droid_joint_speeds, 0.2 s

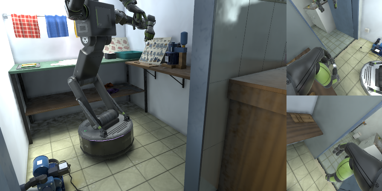R joints 108 31 -95 117 68 -85 88, 465 -61 1093, 1 0 -100, 100 0 1, 71, tips 14 4 124, 23 90 125, 6 90 125, -9 40 66, -21 39 60. L joints 38 77 -41 128 97 -58 0, 344 202 991, -21 -19 -96, -67 74 1, 6, tips 17 -32 107, 18 -60 108, 7 -45 63, -10 -43 56, -22 -42 51. Torso joints 455. Base. Camera 1111 -1065 1027, -51 80 -32, 85 53 -3

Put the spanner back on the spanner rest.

[0.00, 0.02, 0.00, 0.00, 0.00, 0.01, -0.01, 0.25, 0.000, 0.000, 0.000, 0.000, 0.000, 0.000, 0.000, 0.000, 0.000, 0.000, 0.000, 0.000, 0.000, 0.000, 0.000, 0.01, -0.02, 0.00, 0.00, -0.02, -0.02, 0.02, 1.00, 0.000, 0.000, 0.000, 0.000, 0.000, 0.000, 0.000, 0.000, 0.000, 0.000, 0.000, 0.000, 0.000, 0.000, 0.000, 0.000, -0.066, 0.091, 0.49]
